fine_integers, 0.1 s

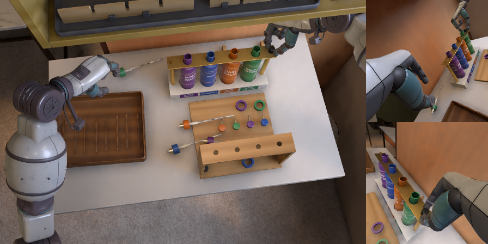R 831 -282 208, -14 20 -97, 83 56 0, 6, tips 22 37 153, 24 70 155, 9 56 79. L 742 233 270, 24 -21 -95, -71 63 -32, 20, tips 22 -30 153, 22 -86 154, 9 -54 93. Base. Camera 263 77 1195, 33 -4 -94, -13 -99 0
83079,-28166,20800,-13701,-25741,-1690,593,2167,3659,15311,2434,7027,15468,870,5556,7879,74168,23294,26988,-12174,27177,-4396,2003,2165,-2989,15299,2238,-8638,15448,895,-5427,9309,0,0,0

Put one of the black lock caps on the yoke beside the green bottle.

83100,-28156,20782,-13699,-25741,-1691,428,2167,3559,15311,2434,6927,15468,869,5559,7871,74182,23287,26994,-12174,27177,-4396,2022,2164,-2988,15367,2230,-8600,15441,893,-5435,9328,8,0,0
